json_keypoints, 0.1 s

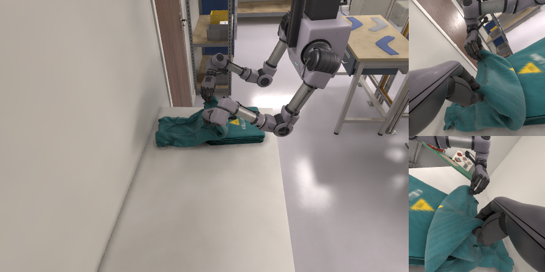R 499 -111 949, 8 28 -96, 27 92 29, 0, tips 16 46 120, 22 61 126, 5 58 126, -11 55 123, -29 53 109. L 497 109 952, 9 -28 -96, -26 92 -29, 0, tips 15 -39 125, 21 -54 127, 5 -53 127, -11 -48 122, -28 -48 109. Base. Camera 516 1218 1868, 2 -74 -67, -100 3 -6
{"right": {"points": [488.8, -144.5, 1064.2, 496.2, -120.5, 946.4, 501.6, -102.1, 952.2], "thumb": [16.4, 46.2, 119.8], "index": [21.7, 61.4, 126.4], "middle": [5.0, 58.5, 126.1], "ring": [-11.4, 55.0, 122.9], "little": [-29.2, 52.7, 109.2]}, "left": {"points": [486.7, 142.2, 1066.3, 494.4, 118.1, 948.6, 499.7, 99.7, 954.4], "thumb": [14.5, -38.7, 125.1], "index": [21.0, -53.7, 126.6], "middle": [5.0, -52.8, 126.6], "ring": [-10.8, -48.0, 121.8], "little": [-28.3, -48.0, 109.4]}, "base": [0.0, 0.0, 0.000]}

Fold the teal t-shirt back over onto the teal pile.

{"right": {"points": [475.4, -151.7, 1072.4, 485.0, -121.6, 956.2, 491.0, -103.8, 963.0], "thumb": [20.5, 76.1, 101.7], "index": [19.7, 33.6, 113.9], "middle": [5.0, 43.9, 118.7], "ring": [-11.5, 51.7, 121.5], "little": [-29.6, 53.2, 109.2]}, "left": {"points": [475.1, 149.0, 1073.6, 484.6, 118.9, 957.4, 490.5, 101.0, 964.2], "thumb": [22.6, -85.5, 95.7], "index": [18.9, -23.6, 111.3], "middle": [5.0, -37.0, 117.3], "ring": [-10.8, -46.8, 121.4], "little": [-28.3, -47.9, 109.4]}, "base": [0.1, 0.0, 0.000]}
